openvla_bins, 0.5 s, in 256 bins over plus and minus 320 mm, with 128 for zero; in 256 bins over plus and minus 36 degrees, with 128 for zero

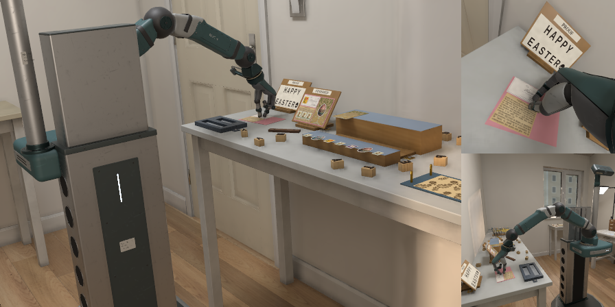R 120 -148 2121, -11 96 25, 88 -2 48, 0, tips 15 36 125, 16 57 125, 7 43 73. Base. Camera 1283, -8 -96 -28

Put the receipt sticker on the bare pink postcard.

128 130 129 120 123 137 2 128 128 128 128 128 128 128 128 128 128 128 128
